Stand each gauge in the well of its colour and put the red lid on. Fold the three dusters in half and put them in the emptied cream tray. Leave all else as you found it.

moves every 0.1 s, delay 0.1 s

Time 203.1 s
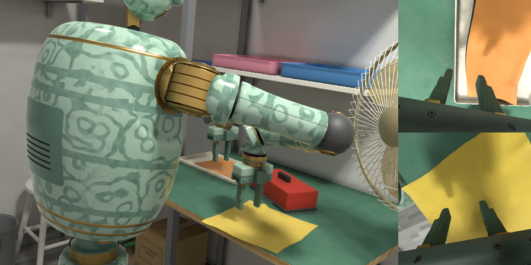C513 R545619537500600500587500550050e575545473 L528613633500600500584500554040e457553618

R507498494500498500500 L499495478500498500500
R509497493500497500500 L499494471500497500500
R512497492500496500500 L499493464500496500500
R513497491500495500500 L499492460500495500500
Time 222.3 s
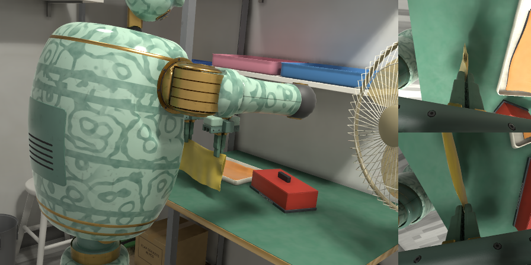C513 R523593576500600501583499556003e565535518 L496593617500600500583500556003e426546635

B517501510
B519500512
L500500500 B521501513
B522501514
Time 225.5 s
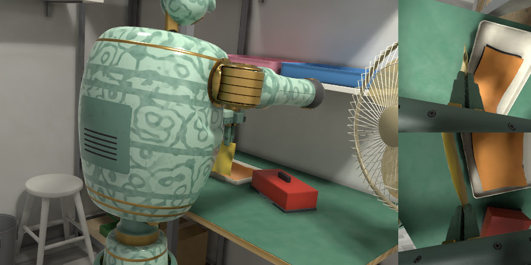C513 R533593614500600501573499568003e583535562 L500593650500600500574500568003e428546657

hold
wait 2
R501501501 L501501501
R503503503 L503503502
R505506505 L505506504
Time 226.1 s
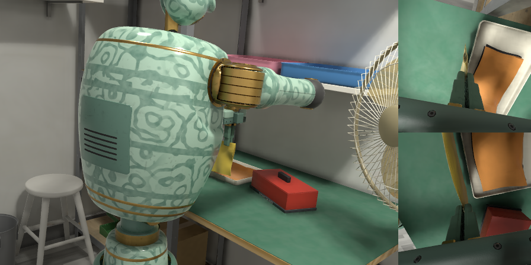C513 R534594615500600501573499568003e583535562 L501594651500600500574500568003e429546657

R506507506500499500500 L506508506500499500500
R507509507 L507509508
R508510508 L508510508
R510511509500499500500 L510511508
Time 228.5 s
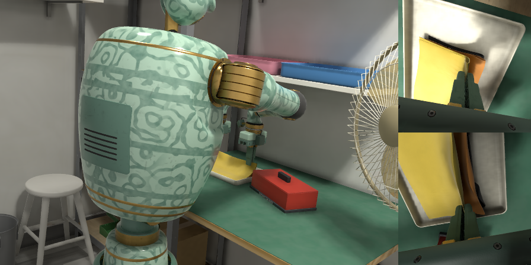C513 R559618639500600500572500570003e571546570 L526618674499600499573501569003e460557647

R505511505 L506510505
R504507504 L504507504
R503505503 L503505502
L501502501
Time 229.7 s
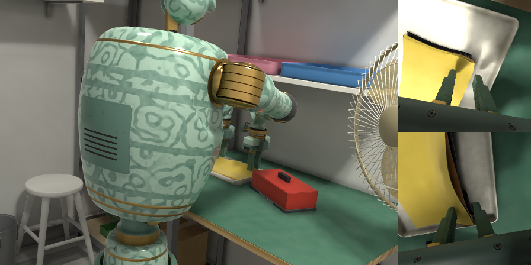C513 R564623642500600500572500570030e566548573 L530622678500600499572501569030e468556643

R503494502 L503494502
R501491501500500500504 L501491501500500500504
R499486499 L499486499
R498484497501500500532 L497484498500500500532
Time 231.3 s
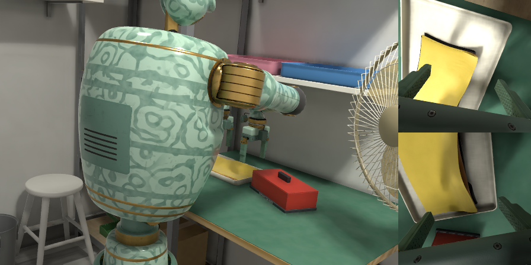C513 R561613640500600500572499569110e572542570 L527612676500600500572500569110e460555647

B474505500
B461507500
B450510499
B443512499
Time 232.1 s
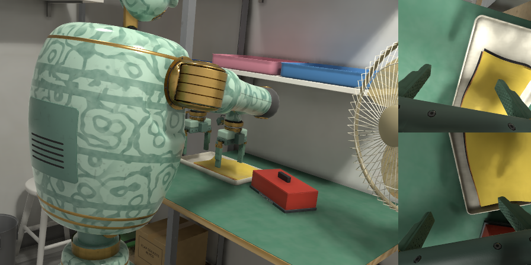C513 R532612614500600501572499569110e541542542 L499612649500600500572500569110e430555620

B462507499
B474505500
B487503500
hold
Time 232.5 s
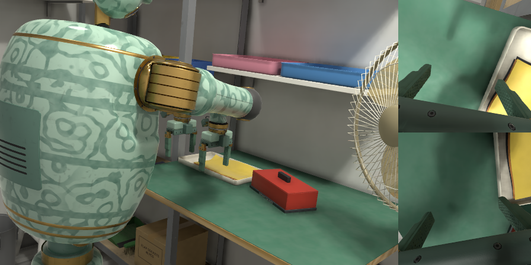C513 R521612604501600501572499569110e532542534 L488612639500600500572500569110e421555612

hold
hold
hold
hold
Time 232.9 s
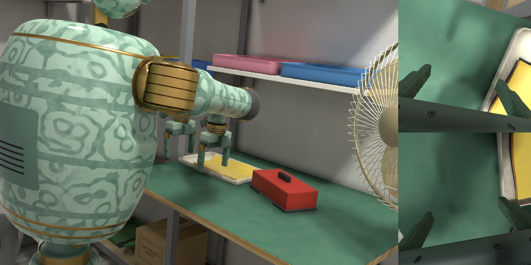C513 R522613604500600500572499569110e532542534 L488613640500600500572500569110e421555612

hold
hold
hold
hold
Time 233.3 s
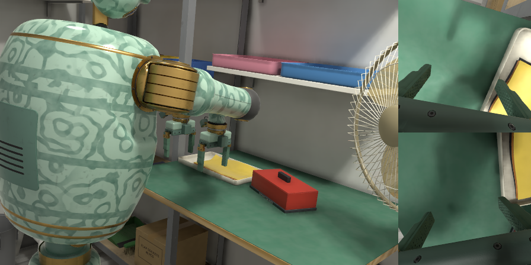C513 R521613604500600500572499569110e532542534 L488612640500600500572500569110e421555612

hold
hold
hold
hold
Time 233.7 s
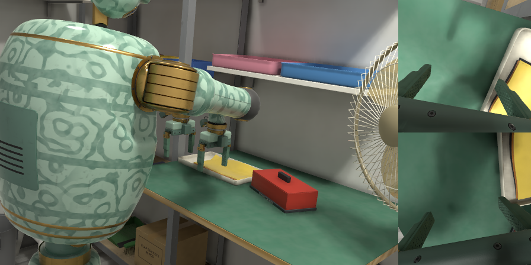C513 R521613604500600500572499569110e532542534 L488612639500600500572500569110e421555612

hold
hold
hold
hold
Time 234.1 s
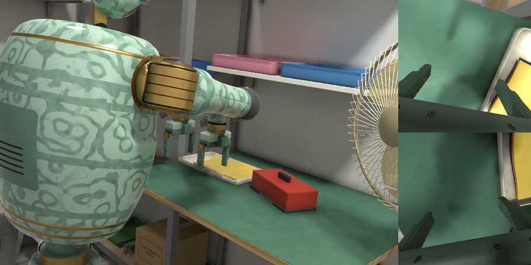C513 R521613604500600500572499569110e532542534 L488612639500600500572500569110e421555612

done
